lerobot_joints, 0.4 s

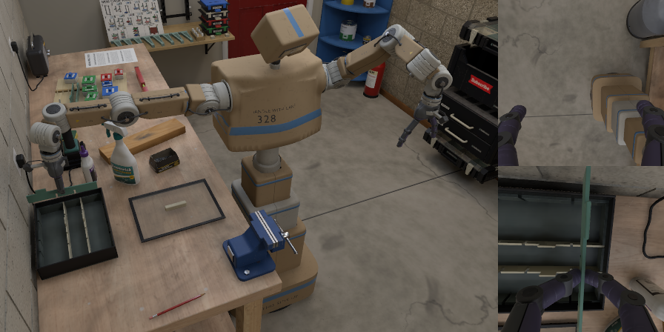R joints -21 104 -79 16 54 81 -34, 100 -821 1019, -8 -5 -100, -100 -1 8, 0, tips 0 -6 145, 0 8 146. L joints 142 20 -146 67 -83 55 -153, 440 356 1148, 0 0 -100, 0 -100 0, 126, tips 0 75 146, 0 -74 147. Torso joints 500. Base. Camera 1277 -664 1965, -71 32 -63, 39 92 2
{"right_j1.pos": -21.5, "right_j2.pos": 103.9, "right_j3.pos": -79.1, "right_j4.pos": 15.7, "right_j5.pos": 54.2, "right_j6.pos": 81.1, "right_j7.pos": -33.7, "right_grip.pos": 0, "right_thumb_x.pos": 0.0, "right_thumb_y.pos": -5.7, "right_thumb_z.pos": 145.1, "right_index_x.pos": 0.0, "right_index_y.pos": 8.3, "right_index_z.pos": 145.6, "left_j1.pos": 142.0, "left_j2.pos": 19.8, "left_j3.pos": -145.7, "left_j4.pos": 67.4, "left_j5.pos": -83.4, "left_j6.pos": 54.8, "left_j7.pos": -153.5, "left_grip.pos": 100, "left_thumb_x.pos": 0.0, "left_thumb_y.pos": 74.5, "left_thumb_z.pos": 146.0, "left_index_x.pos": 0.0, "left_index_y.pos": -74.1, "left_index_z.pos": 146.5, "t1.pos": 500.0, "forward.pos": 0.0, "left.pos": 0.0, "turn_left.pos": 0.0}

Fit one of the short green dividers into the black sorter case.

{"right_j1.pos": -31.2, "right_j2.pos": 101.1, "right_j3.pos": -75.6, "right_j4.pos": 16.1, "right_j5.pos": 56.9, "right_j6.pos": 73.5, "right_j7.pos": -31.0, "right_grip.pos": 0, "right_thumb_x.pos": 0.0, "right_thumb_y.pos": 13.4, "right_thumb_z.pos": 134.1, "right_index_x.pos": 0.0, "right_index_y.pos": -23.4, "right_index_z.pos": 125.3, "left_j1.pos": 141.9, "left_j2.pos": 19.8, "left_j3.pos": -145.7, "left_j4.pos": 67.3, "left_j5.pos": -83.3, "left_j6.pos": 54.8, "left_j7.pos": -153.5, "left_grip.pos": 100, "left_thumb_x.pos": 0.0, "left_thumb_y.pos": 74.5, "left_thumb_z.pos": 146.0, "left_index_x.pos": 0.0, "left_index_y.pos": -74.1, "left_index_z.pos": 146.5, "t1.pos": 500.0, "forward.pos": 0.3, "left.pos": 0.0, "turn_left.pos": 0.0}
